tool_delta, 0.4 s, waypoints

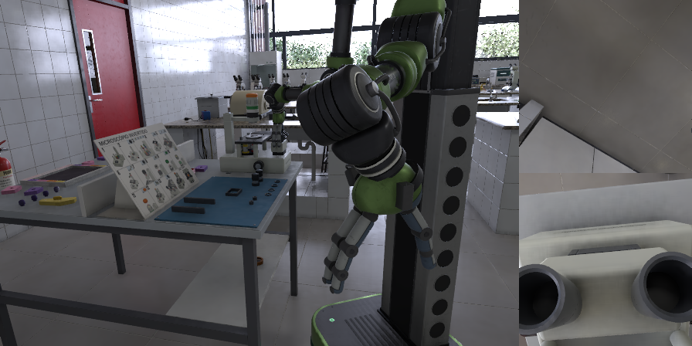R 83 309 1653, 0 100 0, -26 0 -97, 113, tips 0 -66 145, 12 64 147, -12 64 147. L 158 263 429, 0 100 0, 97 0 26, 126, tips 0 75 145, 12 -74 147, -12 -74 147. Base. Camera 438, -1 27 96, 100 4 0

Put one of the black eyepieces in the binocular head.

R500500477500500500501t500500500i500501499m500501499 L500500500500500500500 B500500500
